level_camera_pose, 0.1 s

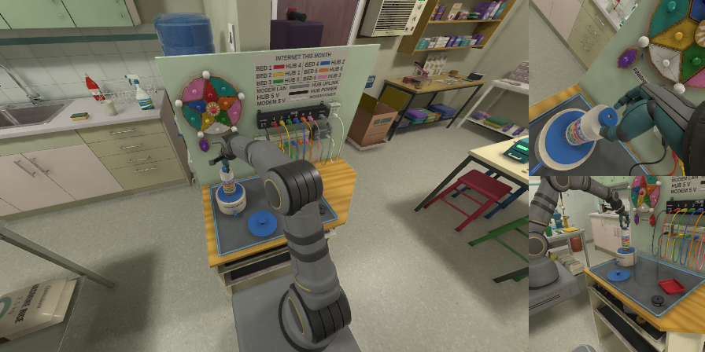R -166 503 576, -3 100 2, -44 -3 90, 25, tips 13 14 104, 13 66 105, 5 36 61. Base. Head -18 44. Camera 765, 0 69 72, 100 0 0
R458626394497600502456497590025t500500500i500500500m500500500 B500500500 E500500

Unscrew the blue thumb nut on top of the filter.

R457625393500600505513495599026t499499500i500501500m500500501 E501500
